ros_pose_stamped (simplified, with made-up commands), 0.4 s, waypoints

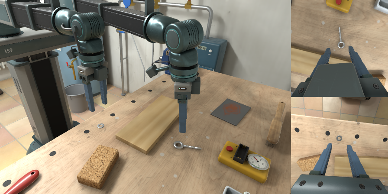R 647 -160 973, 0 0 -100, -2 100 0, 42. L 906 -69 974, 11 5 -99, 41 -91 0, 51. Camera 1070 -471 1310, -51 68 -52, 79 61 2
right_pose: {position: {x: 0.6475, y: -0.1604, z: 0.9729}, orientation: {x: -0.009, y: 1.000, z: -0.002, w: 0.001}}
right_gripper: {position: 0.0420}
left_pose: {position: {x: 0.9062, y: -0.0689, z: 0.9742}, orientation: {x: -0.976, y: -0.209, z: -0.058, w: 0.015}}
left_gripper: {position: 0.0510}

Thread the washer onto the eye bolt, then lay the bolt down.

right_pose: {position: {x: 0.6474, y: -0.1603, z: 0.9048}, orientation: {x: -0.009, y: 1.000, z: -0.002, w: 0.001}}
left_pose: {position: {x: 0.9059, y: -0.0687, z: 0.9063}, orientation: {x: -0.976, y: -0.209, z: -0.061, w: 0.016}}
